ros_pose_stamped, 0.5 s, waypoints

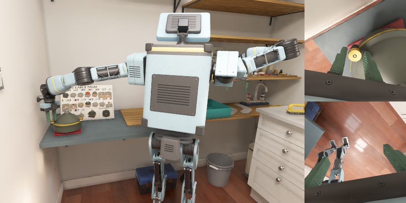R 326 -348 1117, 0 0 -100, 0 -100 0, 110. L -188 801 908, -1 0 -100, 100 -7 -1, 33. Base. Camera -1109 -191 1359, 92 30 -25, 31 -95 3
right_pose: {position: {x: 0.3260, y: -0.3483, z: 1.1171}, orientation: {x: 1.000, y: 0.000, z: 0.000, w: 0.000}}
right_gripper: {position: 0.1100}
left_pose: {position: {x: -0.1880, y: 0.8013, z: 0.9075}, orientation: {x: -0.731, y: -0.682, z: 0.004, w: 0.002}}
left_gripper: {position: 0.0332}
base: {forward: 0.0000, left: 0.0000, turn_left: 0.000}

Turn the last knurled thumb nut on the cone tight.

right_pose: {position: {x: 0.3259, y: -0.3485, z: 1.1174}, orientation: {x: 1.000, y: 0.000, z: 0.000, w: 0.000}}
left_pose: {position: {x: -0.1883, y: 0.8012, z: 0.9076}, orientation: {x: -0.291, y: -0.957, z: 0.002, w: 0.004}}
base: {forward: 0.0001, left: -0.0001, turn_left: 0.000}
